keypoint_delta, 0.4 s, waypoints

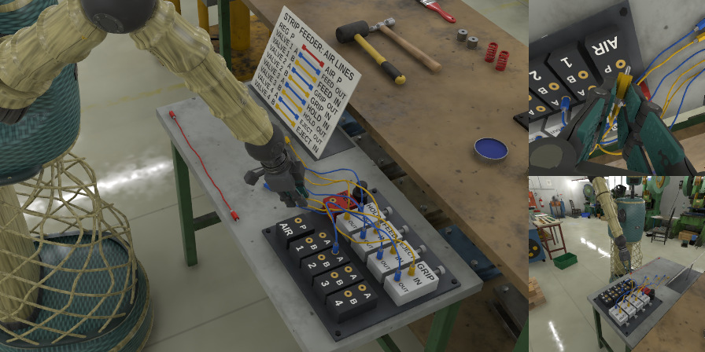R 81 1149 1143, 33 92 20, 15 -26 96, 13. Base. Camera 2052, 0 69 73, 100 0 0

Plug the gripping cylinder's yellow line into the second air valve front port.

R480522417565457543547465517
